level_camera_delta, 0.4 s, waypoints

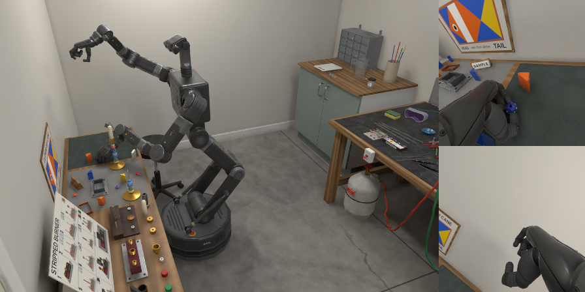R -795 561 1893, -32 90 -29, -78 -42 -45, 22, tips 16 21 106, 17 72 108, 6 43 74, -10 40 66, -22 39 60. L -709 1096 1696, -38 91 16, 50 5 87, 11, tips 18 -27 106, 18 -63 108, 6 -44 74, -10 -40 66, -21 -39 59. Base. Camera 1943, -1 51 86, 100 1 0

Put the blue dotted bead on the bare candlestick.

R500500500500500500501i500500500m500500499l500500500 L499466501500499499495t500498500i501503500m500500495r500500495l501499496 B500500500
